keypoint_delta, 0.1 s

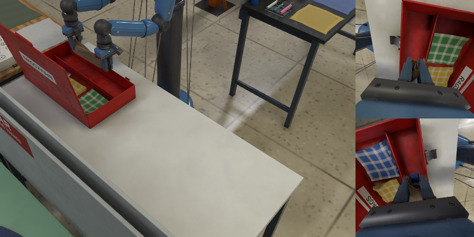R -498 1153 1620, 0 100 0, 70 0 72, 30. L -311 1153 1442, 0 100 0, -70 0 -72, 19. Base. Camera 1305, 2 72 69, 100 -3 0

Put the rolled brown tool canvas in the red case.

R498499503507499504495499492 L498498502507501507495501494 B500490500
